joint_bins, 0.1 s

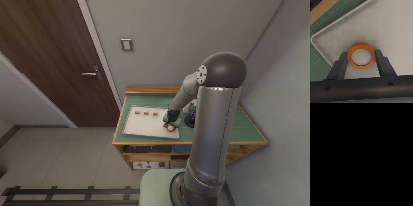R joints 5 24 11 133 -11 24 45, 403 32 20, 0 0 -100, 51 86 0, 51. Torso joints 498. Camera 13 149 690, 69 -1 -72, -1 -100 0

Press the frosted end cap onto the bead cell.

128 128 128 128 128 128 128 94 128
